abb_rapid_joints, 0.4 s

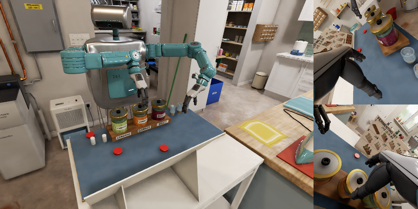R joints 104 12 -92 119 62 -100 113, 405 2 1085, 1 2 -100, 99 -13 1, 92, tips 15 -6 124, 21 101 125, 4 102 125. L joints 107 56 -114 88 130 -53 -59, 502 261 1024, 0 -1 -100, -27 96 -1, 96, tips 15 13 123, 21 -106 124, 4 -107 125. Torso joints 355. Base. Camera 1086 -331 1480, -74 46 -49, 51 86 4
T_ROB_R: MoveAbsJ [103.9,12.4,-92.5,119.4,62.5,-99.7,112.8], vmax, fine, tool0;
T_ROB_R: g_MoveTo 92.3;
T_ROB_R: Set_thumb [15.2,-5.6,124.3];
T_ROB_R: Set_index [21.1,101.4,125.3];
T_ROB_R: Set_middle [3.8,102.1,125.0];
T_ROB_L: MoveAbsJ [106.9,56.3,-113.9,88.4,129.7,-52.8,-59.4], vmax, fine, tool0;
T_ROB_L: g_MoveTo 96.0;
T_ROB_L: Set_thumb [15.4,12.6,122.8];
T_ROB_L: Set_index [20.8,-106.0,124.0];
T_ROB_L: Set_middle [3.7,-106.7,124.9];
Set_torso [355.1];
Set_base [0.0,0.0,0.0];

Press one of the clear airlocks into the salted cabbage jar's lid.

T_ROB_R: MoveAbsJ [104.0,1.6,-91.9,109.3,61.0,-90.7,99.1], vmax, fine, tool0;
T_ROB_R: g_MoveTo 53.4;
T_ROB_R: Set_thumb [15.3,13.7,124.2];
T_ROB_R: Set_index [21.1,80.6,125.3];
T_ROB_R: Set_middle [3.9,81.3,125.0];
T_ROB_L: MoveAbsJ [107.2,56.4,-113.8,88.5,129.6,-52.9,-59.2], vmax, fine, tool0;
T_ROB_L: Set_thumb [15.4,12.6,123.3];
T_ROB_L: Set_index [20.8,-106.4,123.9];
T_ROB_L: Set_middle [4.6,-107.3,124.7];
Set_torso [353.7];
